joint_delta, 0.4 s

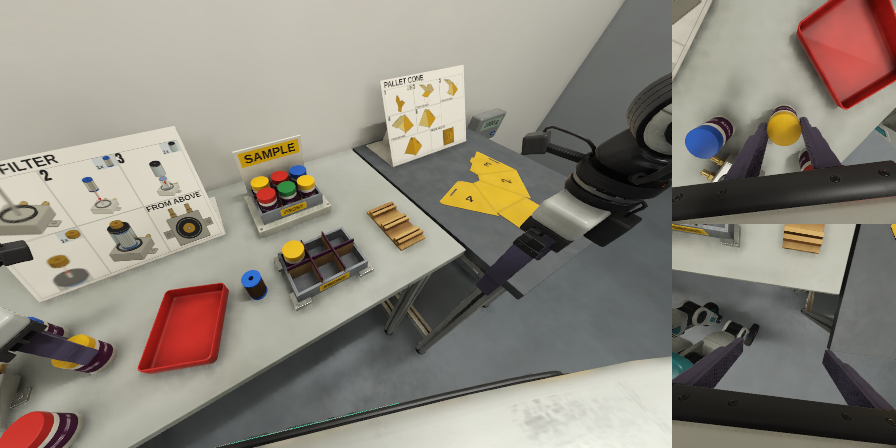R joints 84 89 -69 135 -80 101 29, 290 -349 179, 0 0 -100, 32 -95 0, 128. L joints 100 93 -109 121 85 -83 2, 325 427 73, 0 0 -100, -45 -90 0, 51. Torso joints 400. Base. Camera 147 -14 517, 65 -12 -75, -18 -98 0

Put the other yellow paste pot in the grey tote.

R500501500500500500499501 L515502527504520464499490
